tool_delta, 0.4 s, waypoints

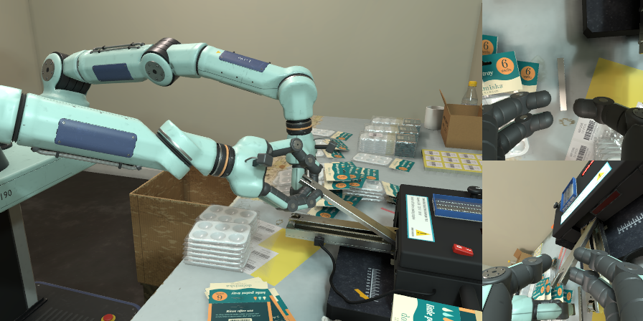R 135 317 786, 90 33 29, -16 86 -48, 25, tips 0 -27 177, 15 25 178, -15 17 175. L 155 447 974, 11 99 -3, -32 0 -95, 26, tips 0 25 158, 15 -24 160, -15 -24 160. Camera 512, 0 33 94, 100 0 0

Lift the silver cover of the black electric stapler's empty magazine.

R541448511500508501505t500498500i500502500m500502502 L500499500500500500499t500500500i500500500m500500500
